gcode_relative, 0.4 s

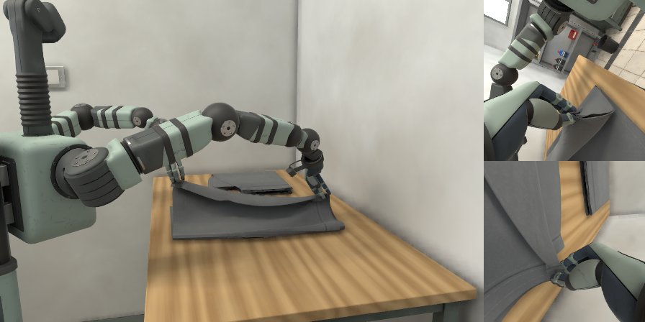R 696 -402 72, 19 -46 -86, 65 72 -24, 0, tips 15 31 105, 17 46 106, 5 42 107, -10 38 102. L 400 -72 133, 3 -40 -92, 60 74 -30, 0, tips 10 -31 105, 20 -41 105, 6 -44 108, -10 -38 103. Base. Camera -338 -957 419, 75 63 -20, 64 -77 -1

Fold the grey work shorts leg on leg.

T1 G91 G1 X8.8 Y9.8 Z-9.3 A-2.0 B1.0 C-0.2 S0.0
T2 G91 G1 X15.8 Y19.4 Z-25.4 A-1.8 B1.4 C-0.1 S0.0
